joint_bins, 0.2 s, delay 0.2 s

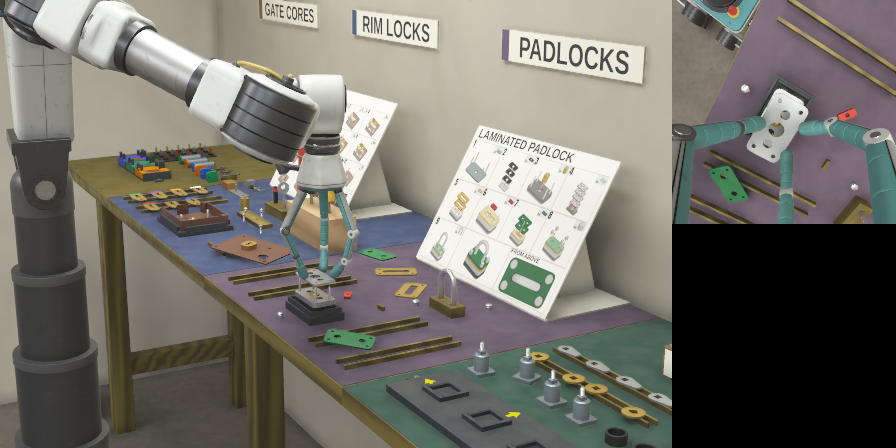R joints 59 50 -83 126 65 -88 68, 433 -164 77, -3 0 -100, 99 12 -3, 38, tips 0 -29 199, 19 14 198, -18 14 198. Torso joints 496. Base. Camera -129 -1791 628, 33 91 -26, 94 -34 -1

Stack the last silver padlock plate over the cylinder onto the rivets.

126 127 127 126 126 130 127 33 128 128 128 128 128 128 128 128 128 128 128 128 128
